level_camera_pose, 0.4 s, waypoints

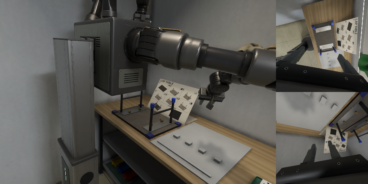R 385 285 823, 14 71 70, -98 0 19, 40. L 14 -72 1210, 0 100 0, 97 0 24, 110. Base. Camera 573, 2 29 96, 100 -6 0
R596571456514571570402500519040 L503482552500600500597500524110 B500500500

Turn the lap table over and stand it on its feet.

R595578463504577564401513490040 L504495559506600504600494504110
